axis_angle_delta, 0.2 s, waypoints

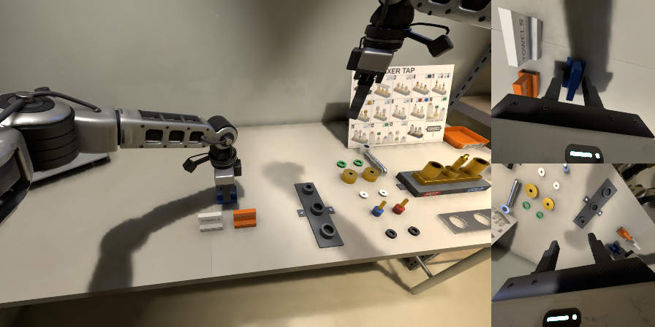R 538 -251 285, 0 0 -100, -85 52 0, 56. L 498 56 36, 0 0 -100, 99 11 0, 36. Base. Head 0 42. Camera 124 0 487, 74 0 -67, 0 -100 0

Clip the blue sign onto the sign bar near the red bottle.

left position: 0.0 0.0 0.0; gripper: 0.5
